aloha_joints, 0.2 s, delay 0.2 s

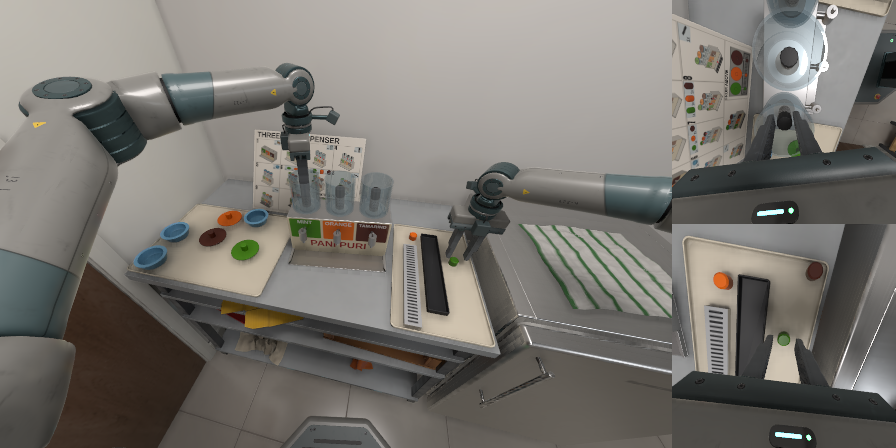R joints 98 54 -111 101 -88 75 -124, 599 -356 50, 0 0 -100, -16 -99 0, 41. L joints 106 23 -98 79 -76 90 154, 685 111 222, 0 0 -100, -99 -15 0, 34. Torso joints 630. Base. Head 2 42. Camera 140 2 582, 74 3 -67, 4 -100 0
[1.846, 0.393, -1.715, 1.387, -1.320, 1.575, 2.694, 0.26, 1.717, 0.941, -1.930, 1.770, -1.536, 1.317, -2.167, 0.32, 0.630, 0.000, 0.000, 0.000, 0.036, 0.734]

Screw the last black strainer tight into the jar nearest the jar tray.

[1.854, 0.393, -1.727, 1.391, -1.312, 1.567, 2.895, 0.15, 1.717, 0.941, -1.930, 1.770, -1.536, 1.317, -2.167, 0.32, 0.630, 0.000, 0.000, 0.000, 0.036, 0.734]
